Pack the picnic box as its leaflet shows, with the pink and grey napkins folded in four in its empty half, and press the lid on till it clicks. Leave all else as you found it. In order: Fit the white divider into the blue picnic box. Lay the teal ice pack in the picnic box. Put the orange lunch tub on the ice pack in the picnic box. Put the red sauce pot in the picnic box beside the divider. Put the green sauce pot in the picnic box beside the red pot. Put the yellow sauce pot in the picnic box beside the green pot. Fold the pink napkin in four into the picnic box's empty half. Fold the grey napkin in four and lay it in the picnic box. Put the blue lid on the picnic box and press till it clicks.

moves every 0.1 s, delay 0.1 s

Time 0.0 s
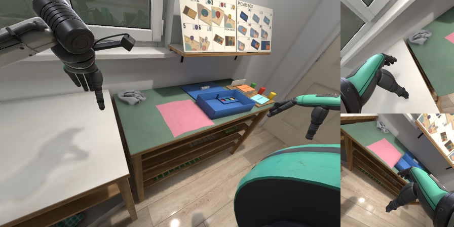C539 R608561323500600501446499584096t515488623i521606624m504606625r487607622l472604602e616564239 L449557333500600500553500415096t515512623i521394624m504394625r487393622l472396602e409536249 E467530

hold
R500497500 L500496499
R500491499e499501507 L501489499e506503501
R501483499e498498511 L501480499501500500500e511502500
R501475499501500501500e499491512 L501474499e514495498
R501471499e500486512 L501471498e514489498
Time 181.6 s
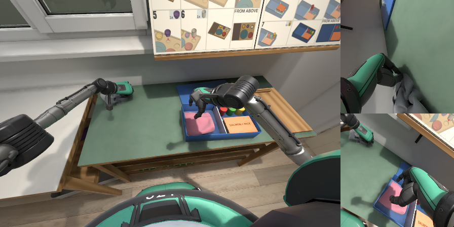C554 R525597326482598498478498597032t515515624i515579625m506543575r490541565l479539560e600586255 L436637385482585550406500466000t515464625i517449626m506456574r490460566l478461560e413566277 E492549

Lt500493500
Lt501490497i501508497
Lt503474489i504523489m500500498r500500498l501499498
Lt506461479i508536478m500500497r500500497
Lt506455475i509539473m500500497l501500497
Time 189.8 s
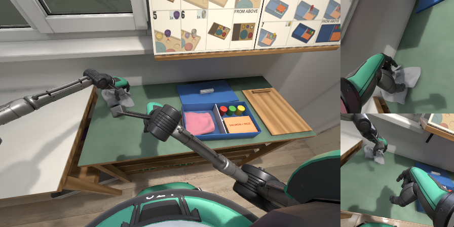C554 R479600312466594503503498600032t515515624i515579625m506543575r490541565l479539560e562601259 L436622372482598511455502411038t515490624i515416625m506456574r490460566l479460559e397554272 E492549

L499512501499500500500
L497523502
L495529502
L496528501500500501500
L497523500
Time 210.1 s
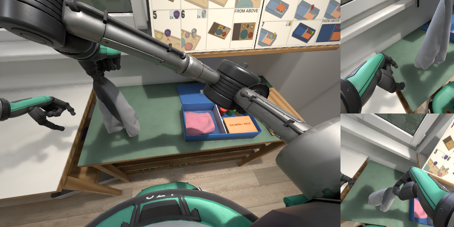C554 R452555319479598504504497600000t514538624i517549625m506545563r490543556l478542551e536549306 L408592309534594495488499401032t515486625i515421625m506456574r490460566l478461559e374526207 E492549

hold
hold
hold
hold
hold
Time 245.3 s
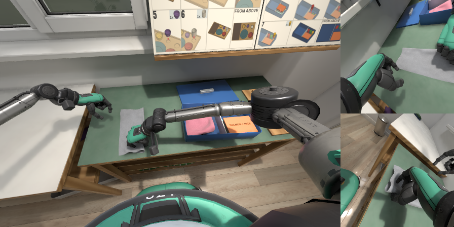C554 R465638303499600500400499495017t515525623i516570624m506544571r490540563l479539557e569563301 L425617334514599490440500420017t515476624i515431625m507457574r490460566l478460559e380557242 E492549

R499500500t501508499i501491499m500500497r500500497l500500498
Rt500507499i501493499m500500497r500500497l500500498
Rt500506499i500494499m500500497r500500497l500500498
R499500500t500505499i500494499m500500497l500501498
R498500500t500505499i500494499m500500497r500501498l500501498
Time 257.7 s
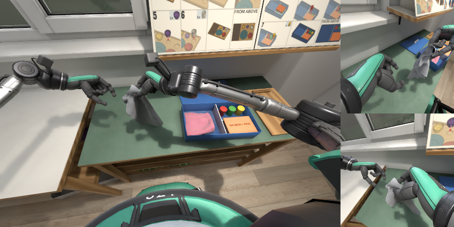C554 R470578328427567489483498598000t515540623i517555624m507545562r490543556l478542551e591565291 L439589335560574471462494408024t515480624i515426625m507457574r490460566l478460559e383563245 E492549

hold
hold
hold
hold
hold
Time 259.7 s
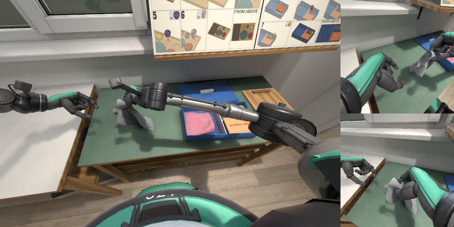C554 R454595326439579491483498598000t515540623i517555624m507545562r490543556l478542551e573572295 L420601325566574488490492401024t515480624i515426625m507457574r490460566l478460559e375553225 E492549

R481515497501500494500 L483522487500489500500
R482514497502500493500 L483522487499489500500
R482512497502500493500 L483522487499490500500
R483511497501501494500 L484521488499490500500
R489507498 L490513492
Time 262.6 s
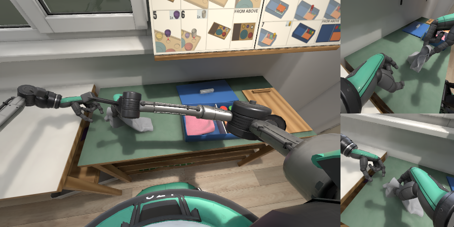C554 R442604324450587493483498598000t515540623i517555624m507545562r490543556l478542551e556573297 L415617332553577464450493414027t515482624i515424625m507457574r490460566l478460559e387568247 E492549

L518502507502519501500
L518502506502518501500
L517502502501516500500
L516501498501513500500
L514501492501507501500
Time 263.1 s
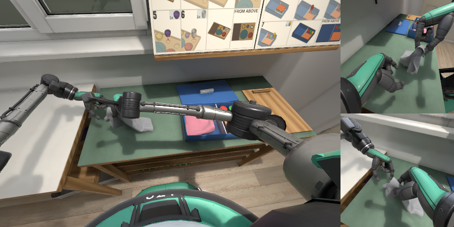C554 R442604324450586493483498598000t515540623i517555624m507545562r490543556l478542551e556573297 L424618334538578451425494434027t515482624i515424625m507457574r490460566l478460559e397568263 E492549

L513502488
L510502485500500500500
L509501486
L506500491
hold
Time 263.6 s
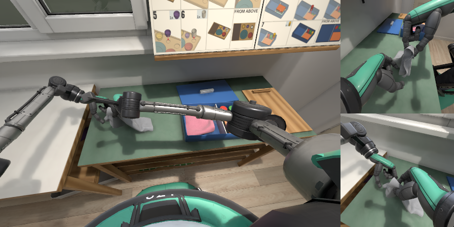C554 R442604324450586493483498598000t515540623i517555624m507545562r490543556l478542551e556573298 L430619329534579449421494439027t515482624i515424625m507457574r490460566l478460559e395570258 E492549

hold
L500500500
L501500499
L502498495e495497496
L504497491
L502497493
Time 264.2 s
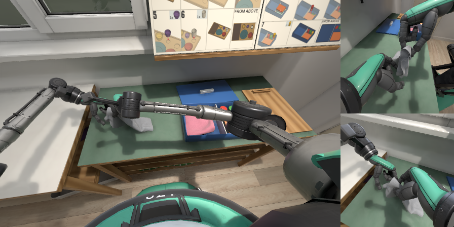C554 R442604324450586493483499598000t515540623i517555624m507545562r490543556l478542551e556573297 L431619327534579449421495439027t515482624i515424625m507457574r490460566l478460559e394570256 E492549

hold
L500500500
Lt500497500i500502500
Lt500495500i500505500
hold
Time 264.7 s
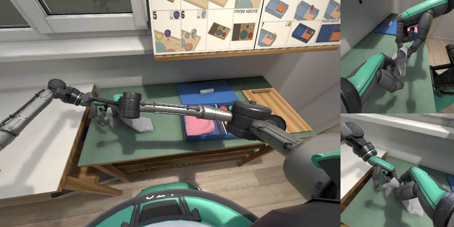C554 R442604324450586493483499598000t515540623i517555624m507545562r490543556l478542551e556573297 L432619325534579449421495439026t515482624i515424625m507457574r490460566l478460559e393570255 E492549

Lt500496500i500505500
Lt500497500i500504500
Lt500497500i500504500
Lt500497500i500505500
Lt500497500i500505500
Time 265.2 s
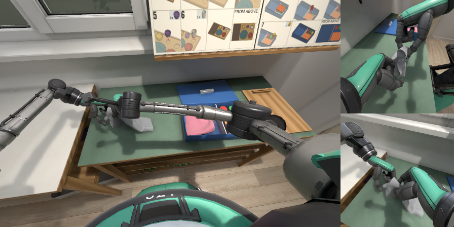C554 R442604324450586493483498598000t515540623i517555624m507545562r490543556l478542551e556573297 L432619325534579449421495439017t515476624i515431625m507457574r490460566l478460559e393570255 E492549

Lt500497500i500505500
Lt500497500i500505500
Lt500496500i500505500
Lt500496500i501505500
Lt500496500i501505500
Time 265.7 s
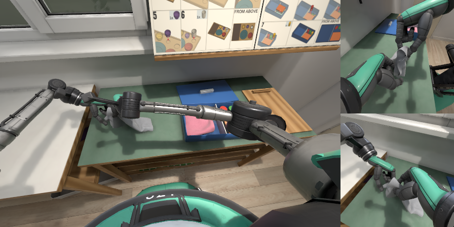C554 R442604324450586493483498598000t515540623i517555624m507545562r490543556l478542551e556573297 L432619325534579449421495439008t515471624i515439626m507457574r490460566l478460559e393570255 E492549

Lt500496500i501505500
Lt500496500i500505500
Lt499496500i500505500
Lt500496500i501505499
Lt500496500i501506499
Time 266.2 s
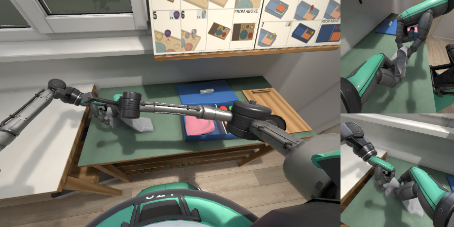C554 R442604324450586493483498598000t515540623i517555624m507545562r490543556l478542551e556573297 L432619325534579449421495439000t515465624i516446626m507457574r490460566l478460559e393570255 E492549

Lt500496500i501505499
Lt500495500
Lt500494500
Lt500494499
Lt501487496i501512496m500500498r500499498l501500499
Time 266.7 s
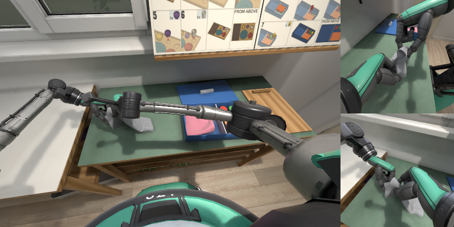C554 R442604324450586493483498598000t515540623i517555624m507545562r490543556l478542551e556573297 L432619325534579449421495439000t515463626i517449626m507457574r490460566l478460559e393570255 E492549

Lt502480492i503519492m500500497r500500497l501500497
Lt503477491i504521491m500500497r500500497
Lm500500497r500500497l501500498
Lm500500497r500500497l500500498
Li504521491m500500497r500500497l500500498
Lm500500497r500500497l500500498
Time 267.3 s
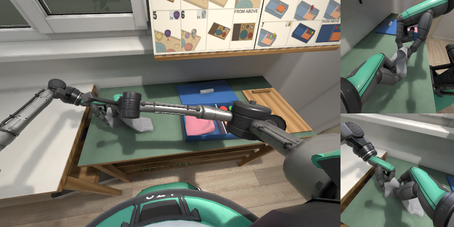C554 R442604324450586493483498598000t515540623i517555624m507545562r490543556l478542551e556573297 L432619325534579449421495439000t515463625i517450625m507456569r490460562l479460555e393570255 E492549

Lt503476491m500500497r500500497l500499498
Lm500500497l500499498
Lm500500497r500499498l500499498
R501498500 L500498499500499500500
R504489500500500499500 L499491499500493500500m500499498r500499498l500499499
R507478501 L499484499500486500500r499499499
R509472501501500499500 L499480498500482500500m500499499
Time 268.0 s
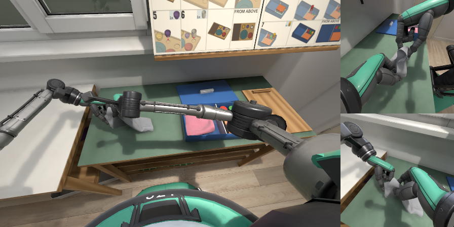C554 R443602324451587493483499598000t515540623i517555624m507545562r490543556l478542551e556572298 L432617325536579450424494436000t515463625i517450625m507456564r491459557l478459552e391570253 E492549

R510472501e506487508 L498480497500481500500r499499499
R511472501500501499500i503483493 L498481497500482500500r500498499
R513471502500501499500 L499481497500482501500
R515471502 L502477497501482502500
R516472502500500499500t502516494 L504472497503482502500
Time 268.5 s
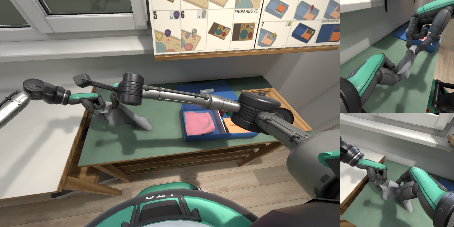C554 R448589325452588494484498599000t516540623i517555625m507545562r490543556l478542551e559567301 L432606325550579465449494414000t515463625i517450625m507455563r490457556l478458551e383565239 E492549

R517472502500501499500 L506470496503482503500
R517473502 L506470496503482503500
R518474502i502482492e512487505 L507471496503482503500
R519474503 L509471497503483503500
R520475503500501500500 L512469498503485503500
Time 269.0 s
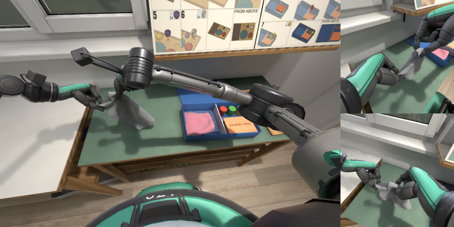C554 R456576325453588494484498599000t516541623i519555625m507545562r490543556l478542551e564562303 L436590324555583486479498402000t515463626i517450625m507455563r490457556l478458551e375551228 E492549

R521475504 L515466499502487503500
R521476503 L519465500501489503500
R520478503 L522464501501491503500
R519478503500501499500 L524464502501492503500t502475491e505509523
R519479502 L525464502501492503500
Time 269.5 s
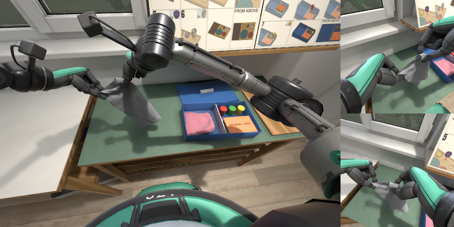C554 R466563327453588495485498599000t517541623i521555625m507545563r490543556l478542551e571557304 L445572324551586501501500400000t515463626i517451625m507455563r490457556l478458551e374547229 E492549

R519479502 L526463501501493503500
R518481502 L524466501500493503500
R511487502 L516478501500495502500
R504495501
hold
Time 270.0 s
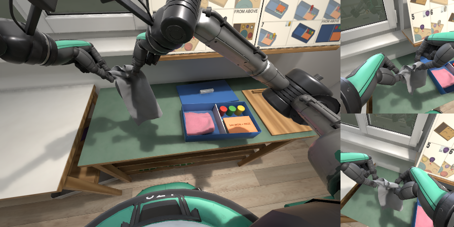C554 R475554328453588495486498599000t517541623i521555625m507545563r490543556l478542551e576553304 L456556325546588508514501401000t515463626i517450625m507455563r490457556l478458551e379551245 E492549

L499500499500501500500
hold
hold
L500500500
hold
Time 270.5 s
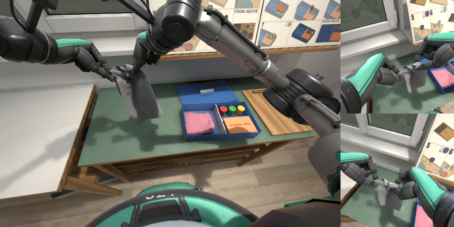C554 R475554328453588495486498599000t517541623i521555625m507545563r490543556l478542551e577553304 L457556325546588508514502401000t515463626i517450625m507455563r490457556l478458551e379552246 E492549

hold
hold
hold
hold
hold
